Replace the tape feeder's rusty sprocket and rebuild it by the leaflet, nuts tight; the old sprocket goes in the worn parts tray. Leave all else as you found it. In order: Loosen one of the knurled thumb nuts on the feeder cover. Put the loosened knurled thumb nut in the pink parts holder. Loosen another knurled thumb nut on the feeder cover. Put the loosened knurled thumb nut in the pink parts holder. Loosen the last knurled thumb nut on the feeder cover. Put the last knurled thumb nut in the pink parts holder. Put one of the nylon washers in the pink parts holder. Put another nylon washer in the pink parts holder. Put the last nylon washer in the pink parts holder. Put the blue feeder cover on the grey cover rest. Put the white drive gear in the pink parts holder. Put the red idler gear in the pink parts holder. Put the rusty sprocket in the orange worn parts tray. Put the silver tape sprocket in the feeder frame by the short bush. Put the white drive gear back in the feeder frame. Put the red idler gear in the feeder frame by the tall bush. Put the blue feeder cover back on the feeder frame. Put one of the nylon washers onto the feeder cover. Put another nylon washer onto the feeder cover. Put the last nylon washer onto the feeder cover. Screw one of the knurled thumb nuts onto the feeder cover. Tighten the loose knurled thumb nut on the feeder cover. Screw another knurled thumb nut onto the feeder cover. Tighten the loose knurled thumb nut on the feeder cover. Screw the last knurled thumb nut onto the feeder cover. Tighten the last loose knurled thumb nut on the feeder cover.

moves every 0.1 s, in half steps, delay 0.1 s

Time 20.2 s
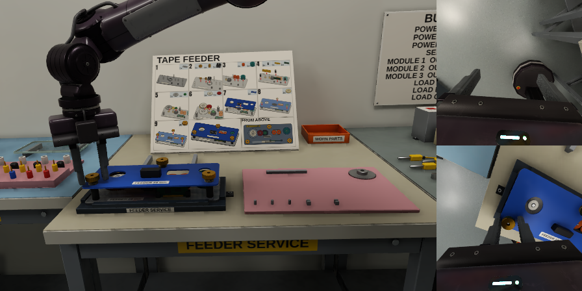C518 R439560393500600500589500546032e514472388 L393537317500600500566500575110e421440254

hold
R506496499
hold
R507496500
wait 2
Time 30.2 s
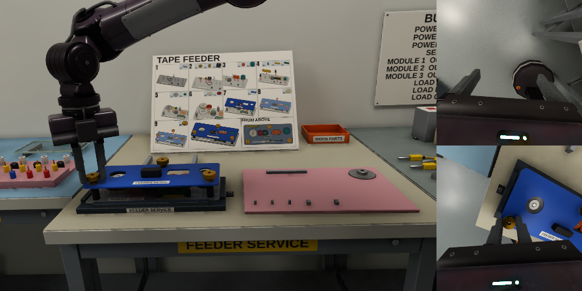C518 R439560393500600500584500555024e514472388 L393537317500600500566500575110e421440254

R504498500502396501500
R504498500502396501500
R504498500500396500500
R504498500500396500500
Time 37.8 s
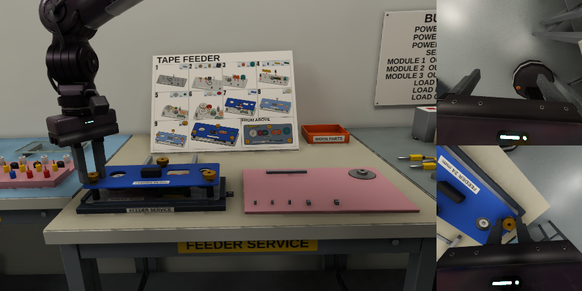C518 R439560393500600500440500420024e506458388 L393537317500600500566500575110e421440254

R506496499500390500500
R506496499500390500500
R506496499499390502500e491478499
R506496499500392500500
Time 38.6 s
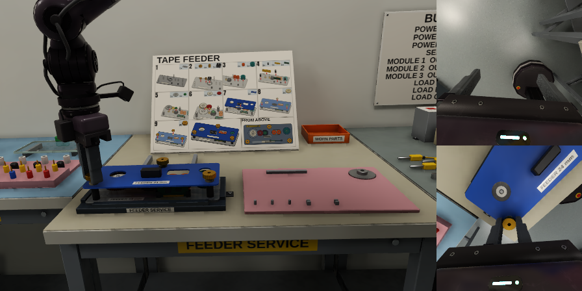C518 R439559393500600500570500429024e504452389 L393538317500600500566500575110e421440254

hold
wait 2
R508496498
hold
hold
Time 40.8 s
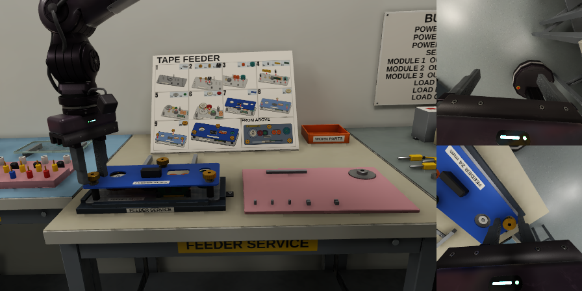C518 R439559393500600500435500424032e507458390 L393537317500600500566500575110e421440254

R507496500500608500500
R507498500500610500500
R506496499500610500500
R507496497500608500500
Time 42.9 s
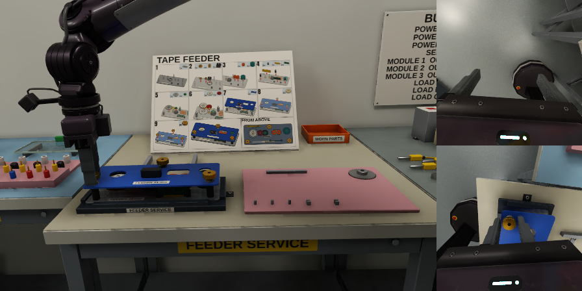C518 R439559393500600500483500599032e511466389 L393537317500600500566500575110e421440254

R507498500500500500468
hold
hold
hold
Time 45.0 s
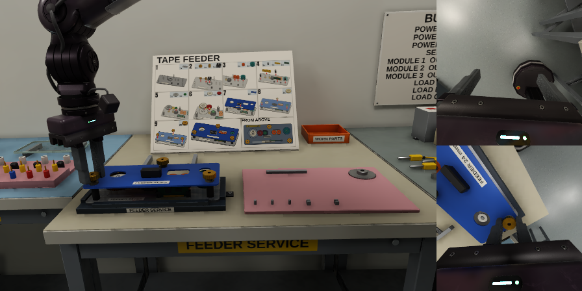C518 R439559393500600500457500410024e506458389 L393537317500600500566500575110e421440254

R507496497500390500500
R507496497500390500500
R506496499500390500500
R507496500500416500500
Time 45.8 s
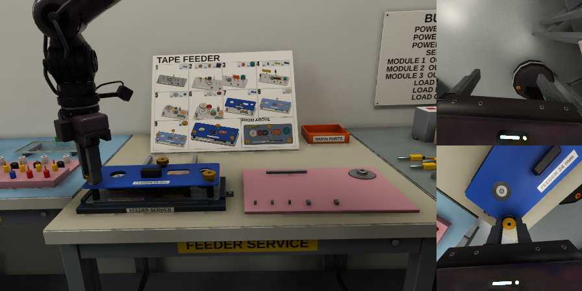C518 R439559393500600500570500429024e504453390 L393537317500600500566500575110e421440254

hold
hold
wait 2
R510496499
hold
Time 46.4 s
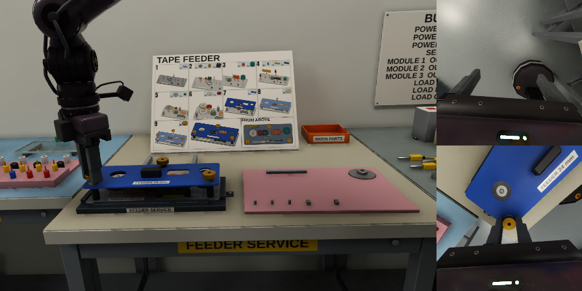C518 R439559393500600500571500429024e504453389 L393537317500600500566500575110e421440254

hold
hold
R510494499500500500510
R510494499500500500508
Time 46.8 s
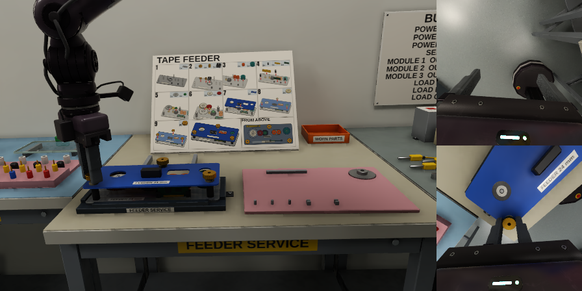C518 R439559393500600500571500429024e504453390 L393538317500600500566500575110e421440254

hold
hold
R507498500500526500500
R504500500500570500500
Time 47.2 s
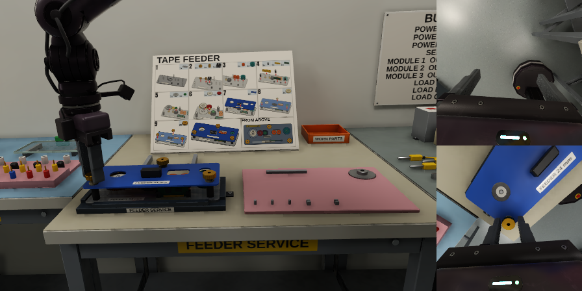C518 R439559393500600500569500427032e505452391 L393537317500600500566500575110e421440254

R506500499500598500500
R506498499500608500500
R507498500500610500500
R508496498500610500500
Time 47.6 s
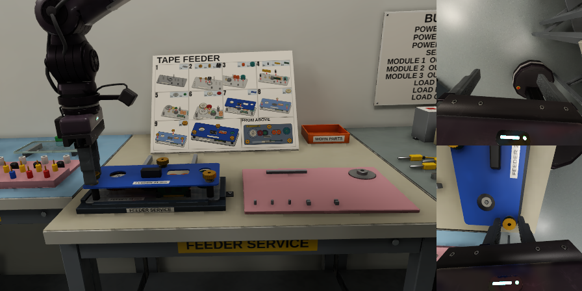C518 R439559393500600500502500400032e505456390 L393538317500600500566500575110e421440254

R507496500500610500500
R507498500500608500500
R508498498500608500500
R506496499502610501500
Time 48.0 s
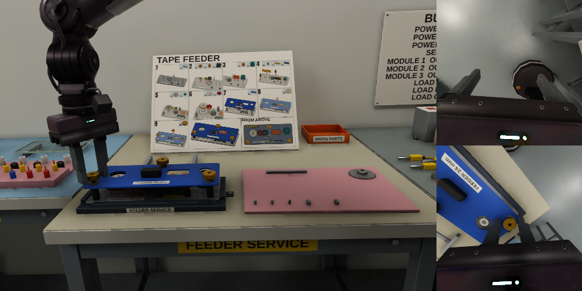C518 R439559393500600500435500424032e506459389 L393537317500600500566500575110e421440254

R506496499502610501500
R507498500500610500500
R508498498499608502500
R506496499499608502500
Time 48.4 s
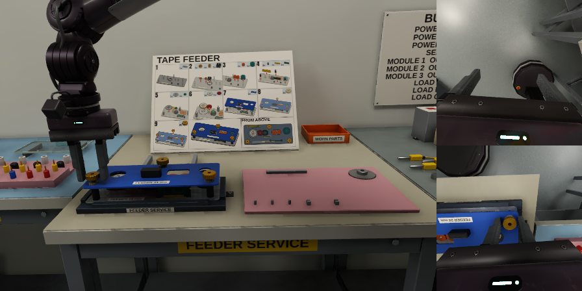C518 R439559393500600500400500508032e508461389 L393537317500600500566500575110e421440254

R507496500500610500500
R507498500500610500500
R506498499500608500500e496502491
R506496499500608500500
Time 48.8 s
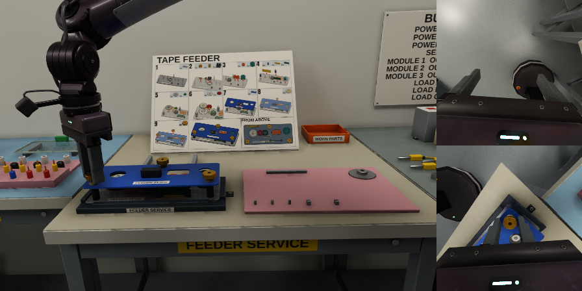C518 R439559393500600500439500579032e510465390 L393537317500600500566500575110e421440254

R506496499500584500500
R507498500500540500500
hold
hold
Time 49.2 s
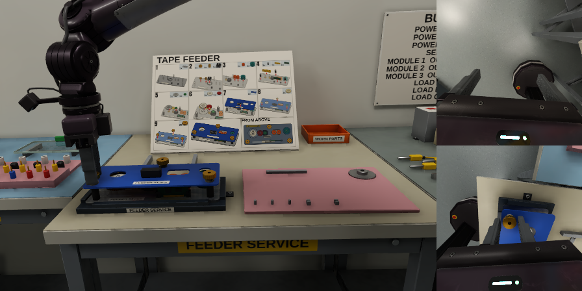C518 R439559393500600500483500599032e511466389 L393537317500600500566500575110e421440254

R504498500499500502500
hold
R506496499
hold
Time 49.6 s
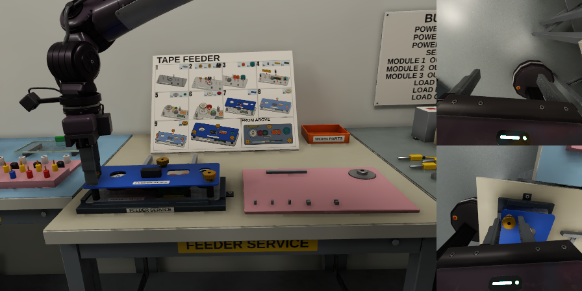C518 R439559393500600500483500599032e511466390 L393537317500600500566500575110e421440254

hold
R506498499
hold
R504498498
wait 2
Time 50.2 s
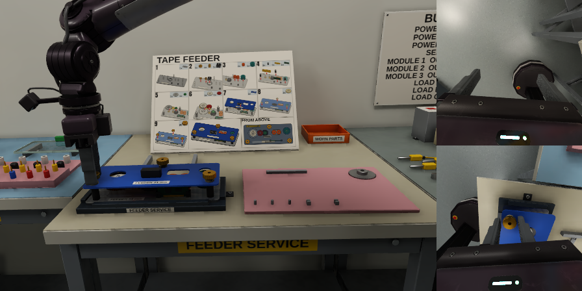C518 R439559393500600500483500599032e511466390 L393537317500600500566500575110e421440254

R504498500
hold
R506498499500500500468
hold
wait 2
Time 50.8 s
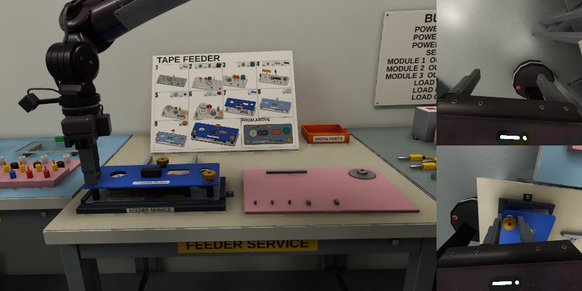C518 R439559393500600500483500599032e511466389 L393537317500600500566500575110e421440254

hold
hold
R507496497500492500500
R507496497500456500500
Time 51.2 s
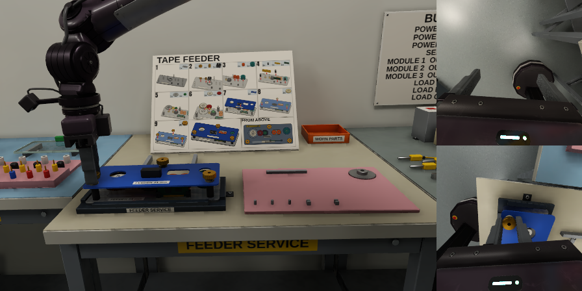C518 R439559393500600500483500599025e511466389 L393537317500600500566500575110e421440254

R507496497500418500500
R507496497500400500500
R507496497500396500500
R507496497500396500500
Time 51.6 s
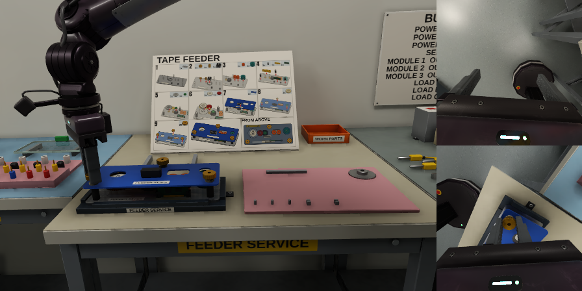C518 R439559393500600500437500577025e510464389 L393537317500600500566500575110e421440254

R507496497500398500500
R507496497500396500500
R507496497500396500500
R507496497500396500500
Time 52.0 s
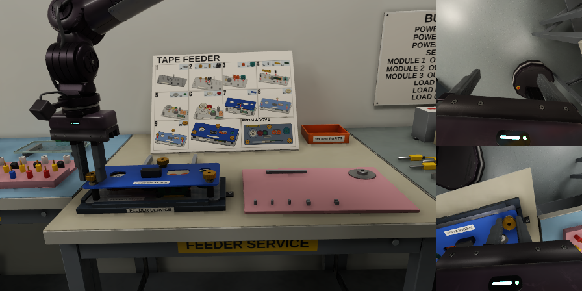C518 R439559393500600500401500510025e508461389 L393537317500600500566500575110e421440254

R507496497500396500500
R507496497500398500500
R507496497500398500500
R507496497500396500500
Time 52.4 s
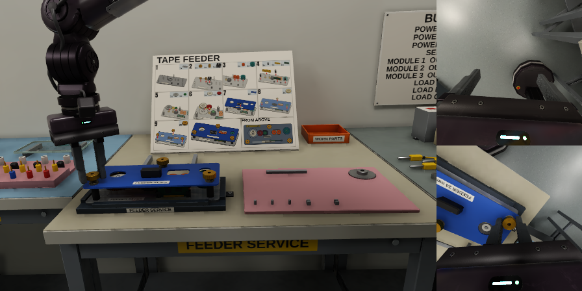C518 R439559393500600500422500437025e507459389 L393537317500600500566500575110e421440254

R508496498500396500500
R508496498500398500500
R508496498500398500500
R507496497500398500500
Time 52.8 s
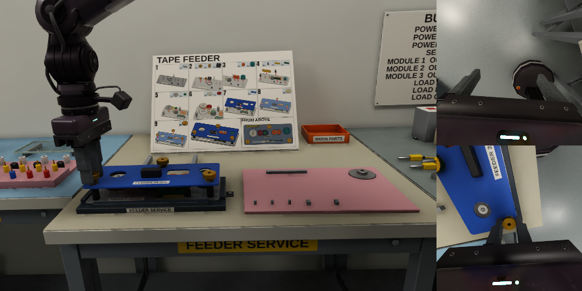C518 R439559393500600500481500402025e506457389 L393537317500600500566500575110e421440254

R507496500500404500500
R507492500500440500500
R507488500
R507490500
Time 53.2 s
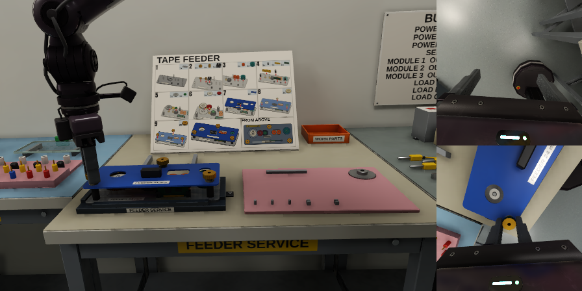C518 R439559393500600501552500415025e505454390 L393537317500600500566500575110e421440254

hold
hold
hold
R519478500500512500500
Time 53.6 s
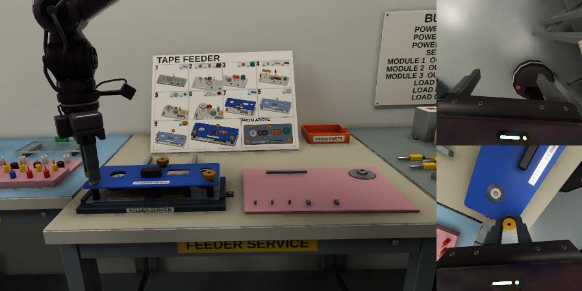C518 R439558393500600500553500415025e505453391 L393537317500600500566500575110e421440254

R538462503500528500500
R571466511499550502500
R601480516497568501500
R617490516497578501500
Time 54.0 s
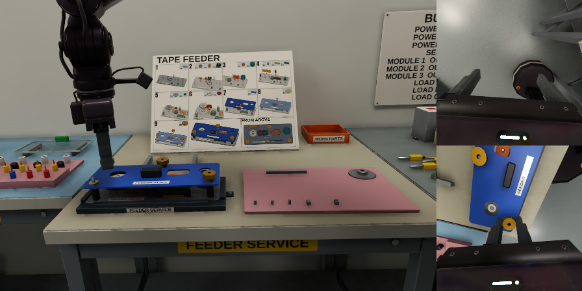C518 R449552394500600501527501404025e513451404 L393538317500600500566500575110e421440254

R623496515500582500500
R623500515501582498500
R619500513498582499500
R621500514498584499500
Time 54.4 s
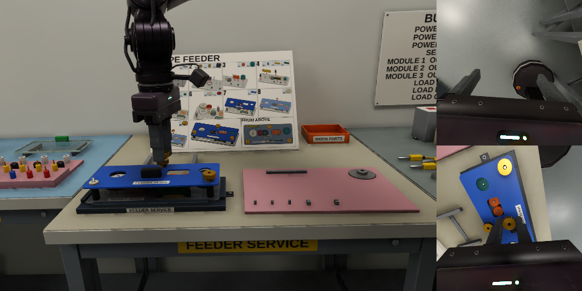C518 R476551398500600500466500406025e537455421 L393537317500600500566500575110e421440254

R622500516498584499500
R623502518500584500500
R622508517500584500500e609488511
R609532514500584500500e598500497
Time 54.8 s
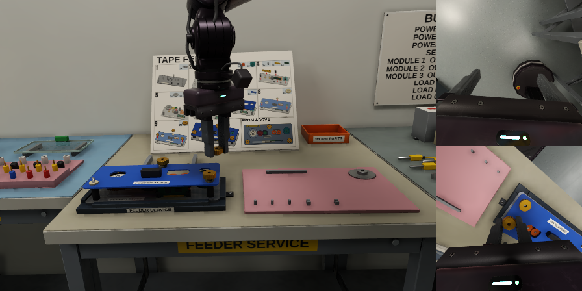C518 R502552402500600500416500445025e563456427 L393537317500600500566500575110e421440254

R591558512498580499500
R560574506498564499500
R527574505500546500500
R509558501502524501500
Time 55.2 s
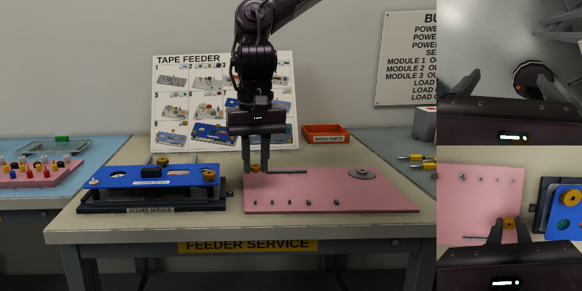C518 R518563404500600500400500492025e580457425 L394537317500600500566500575110e421440254

R501534498
R501514498500500500500
hold
hold
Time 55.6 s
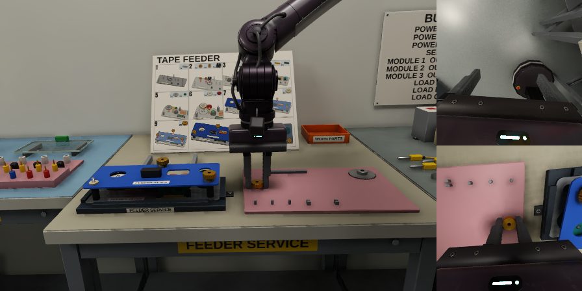C518 R519572404500600500400500503025e580461423 L393537317500600500566500575110e421440254

hold
hold
hold
R498498499
R497498498
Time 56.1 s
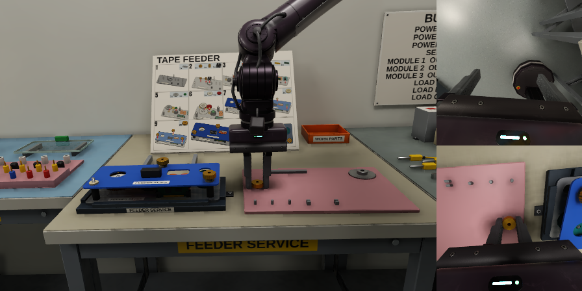C518 R519572404500600500400500503025e580461423 L393537317500600500566500575110e421440254

R498498499
hold
hold
R502500501500500500511
hold
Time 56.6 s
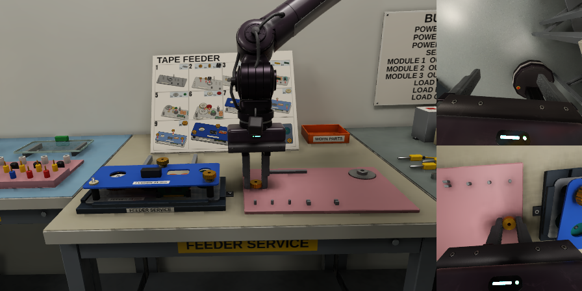C518 R518572404500600500400500503025e579462423 L393537317500600500566500575110e421440254

hold
hold
hold
hold
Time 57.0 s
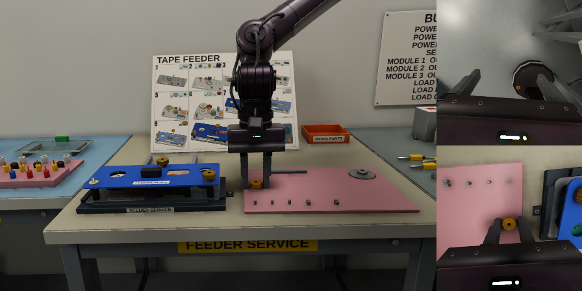C518 R518572404500600500400500503036e579462423 L393537317500600500566500575110e421440254

R503490499502504501500
R503468499502518501500
R498446499500538500500
R488434500498568499500
